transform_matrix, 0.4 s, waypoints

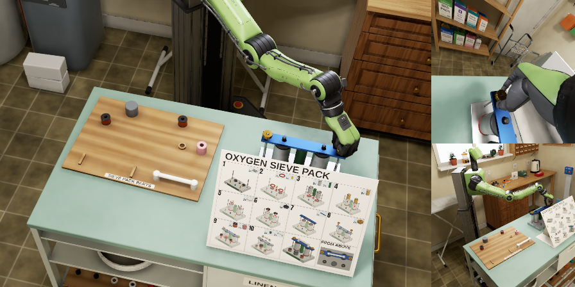R 756 -124 150, 0 0 -100, 100 7 0, 14, tips 13 27 125, 16 66 125, 7 44 70, -10 42 62. Base. Camera 1391 -1108 1500, -49 39 -78, 58 81 4
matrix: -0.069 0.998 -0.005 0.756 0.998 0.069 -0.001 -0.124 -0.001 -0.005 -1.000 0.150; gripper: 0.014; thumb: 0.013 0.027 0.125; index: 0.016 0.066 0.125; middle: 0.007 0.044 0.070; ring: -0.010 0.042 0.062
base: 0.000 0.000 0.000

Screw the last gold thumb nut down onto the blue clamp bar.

matrix: -0.067 0.998 -0.003 0.756 0.998 0.067 0.000 -0.124 0.000 -0.003 -1.000 0.150; gripper: 0.018; thumb: 0.006 0.025 0.125; index: 0.024 0.069 0.125; middle: 0.007 0.044 0.069
